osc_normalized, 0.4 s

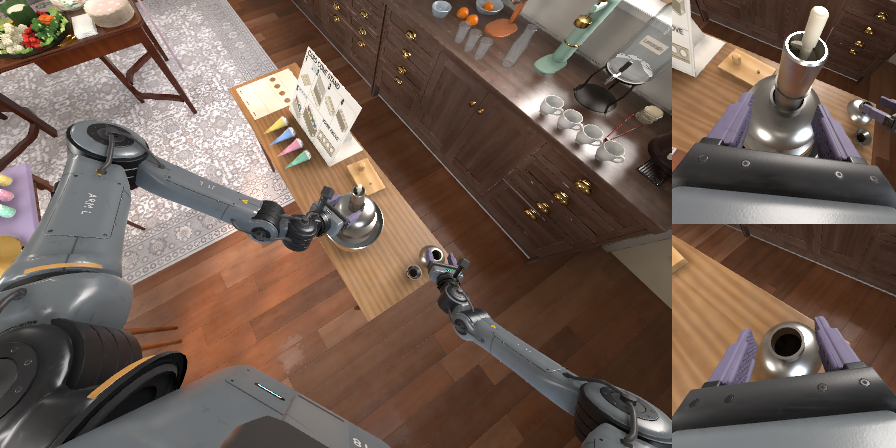R 558 -242 853, 80 17 -58, 21 -98 0, 69. L 496 120 1068, 77 -27 -57, -32 -95 0, 71. Head 25 69. Camera 211 23 1697, 33 15 -93, 42 -91 0

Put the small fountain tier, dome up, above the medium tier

[0.052, 0.009, -0.120, 0.000, 0.000, 0.000, -0.47, -0.144, 0.527, 0.034, 0.000, 0.000, 0.000, -0.99, 0.000, 0.000]
